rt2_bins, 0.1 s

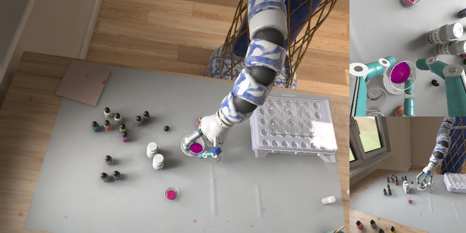R 758 -405 62, 32 -41 -86, -61 -78 14, 41, tips 0 -31 147, 21 12 145, -25 18 146. Camera 1065 -510 944, -42 3 -91, -11 99 9

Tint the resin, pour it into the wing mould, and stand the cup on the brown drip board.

0 129 128 128 137 125 128 207 128 128 128 128 128 128 128 128 128
